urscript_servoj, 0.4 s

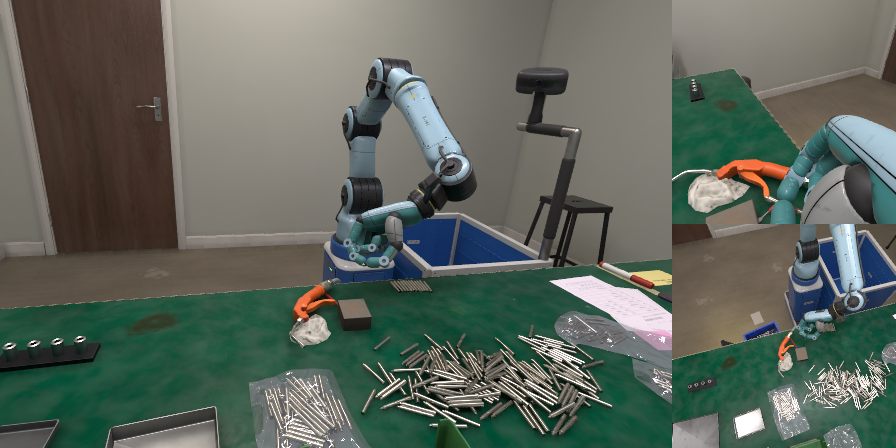R joints -90 -15 62 76 -52 73 168, 442 553 838, 39 42 -82, 73 -68 0, 0, tips 21 45 128, 22 63 130, 8 53 77, -12 50 69, -26 49 62. Camera 704 1195 1156, -28 -91 -32, -96 27 6
servoj([-1.5662, -0.2689, 1.0813, 1.3262, -0.9071, 1.2744, 2.9309])
rq_move(255)
set_thumb([0.021, 0.045, 0.128])
set_index([0.022, 0.063, 0.130])
set_middle([0.008, 0.053, 0.077])
set_ring([-0.012, 0.050, 0.069])
set_little([-0.026, 0.049, 0.062])

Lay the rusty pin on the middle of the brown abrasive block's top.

servoj([-1.5056, -0.1328, 1.0074, 1.2272, -0.8065, 1.2949, 2.7459])
set_thumb([0.021, 0.048, 0.127])
set_index([0.022, 0.060, 0.129])
set_middle([0.008, 0.052, 0.080])
set_ring([-0.012, 0.049, 0.072])
set_little([-0.025, 0.048, 0.064])
